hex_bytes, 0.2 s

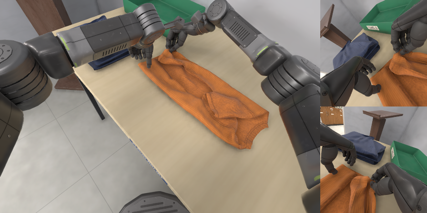R 57 411 563, -34 92 -18, -65 -10 75, 0, tips 16 47 121, 20 58 126, 4 54 124, -13 51 122, -28 53 110. L -46 410 496, 4 100 0, 39 -2 -92, 45, tips 15 -17 125, 21 -77 125, 4 -77 125, -13 -78 122, -27 -79 109. Base. Head -9 46. Camera 441, 2 83 56, 100 -3 0

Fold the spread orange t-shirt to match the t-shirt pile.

800800800800800800FEF8008008008008008008008008008008008008008008007F980683C800800800873800800800800800800800800800800800800800800800800800800800800
